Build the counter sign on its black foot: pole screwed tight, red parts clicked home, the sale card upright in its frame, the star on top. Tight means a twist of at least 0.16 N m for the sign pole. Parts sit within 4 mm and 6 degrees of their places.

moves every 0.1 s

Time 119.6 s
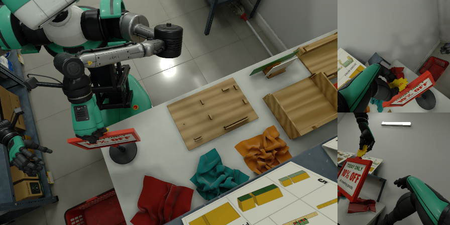C571 R386683269578552466531420448096t515488623i521606624m504606625r487607622l472604602e280671355 L444641284501600501488499599005t515463625i524443626m506443626r490459564l478460558e501628357

hold
Lt500502500i500498500m500498500
Lt500508500i500492500m500492500r500501501l501501501
Lt500510500i500490500m500490500
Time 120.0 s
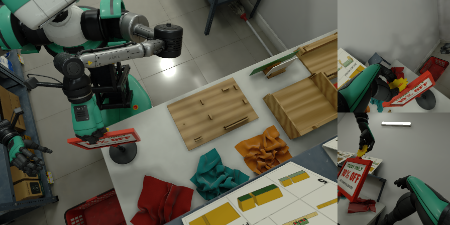C571 R386683269578552466531420448096t515488623i521606624m504606625r487607622l472604602e280671355 L444641284501600501488499599014t515467625i524439625m506439626r490460566l478460559e501628357

hold
hold
Li500499500
hold
hold
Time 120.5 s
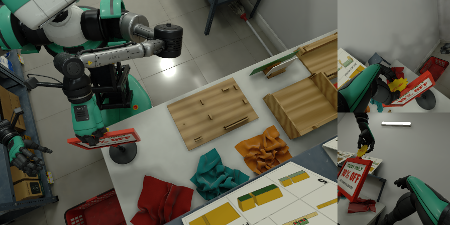C571 R386683269578552466531420448096t515488623i521606624m504606625r487607622l472604602e280671355 L444641284501600501488499599025t515473625i524433626m506433626r490460566l479461559e501628357

hold
L500496500
L500492500
L500484501e496492501
L500478501e494489501
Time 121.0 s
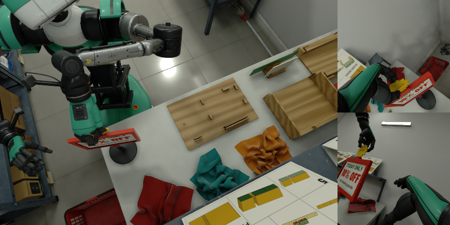C571 R386683269578552466531420448096t515488623i521606624m504606625r487607622l472604602e280671355 L444638284501600501488499599025t515473625i524433626m506433626r490460566l479461559e500627357

L500472500e490485500
L500468500
L502469502
L506472506
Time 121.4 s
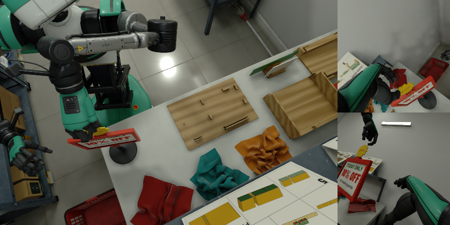C571 R386683269578552466531420448096t515488623i521606624m504606625r487607622l472604602e280671355 L444626284501600501488499599025t515473625i524433626m506433626r490460566l479461559e496621357

L517481514
L528489521
L535494525
L536495526
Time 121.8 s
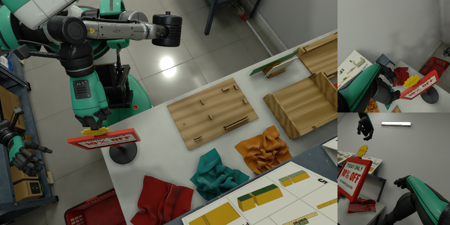C571 R386683269578552466531420448096t515488623i521606624m504606625r487607622l472604602e280671355 L454620291501600500488500599025t515473625i524433626m506433626r490460566l479461559e502622363

L530496523
L523497518e514505517
L513498510e508501511
hold
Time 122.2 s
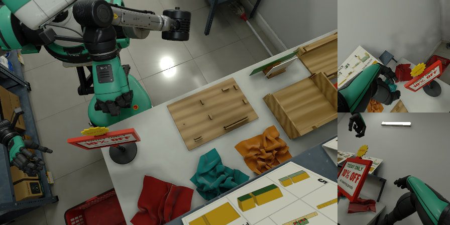C571 R386683269578552466531420448096t515488623i521606624m504606625r487607622l472604602e280671355 L464619299501600500488500599025t515473625i524433626m506433626r490460566l479461559e508624370

hold
hold
hold
hold
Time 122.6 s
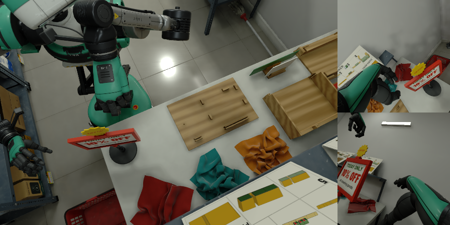C571 R386683269578552466531420448096t515488623i521606624m504606625r487607622l472604602e280671355 L464619299501600501488500599025t515473625i524433626m506433626r490460566l479461559e508624370

hold
hold
hold
hold
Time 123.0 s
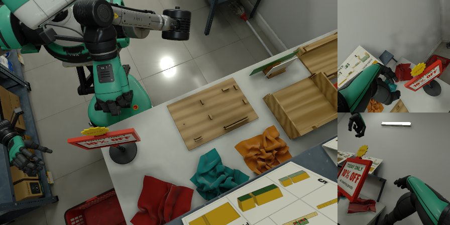C571 R386683269578552466531420448096t515488623i521606624m504606625r487607622l472604602e280671355 L464619299501600501488500599025t515473625i524433626m506433626r490460566l479461559e508624370

hold
hold
hold
hold
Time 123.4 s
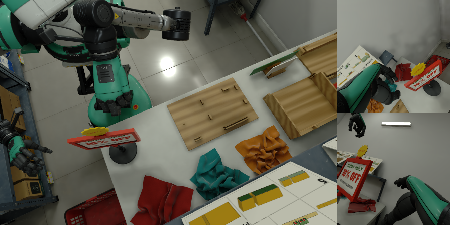C571 R386683269578552466531420448096t515488623i521606624m504606625r487607622l472604602e280671355 L464619299501600501488500599025t515473625i524433626m506433626r490460566l479461559e508624370

done
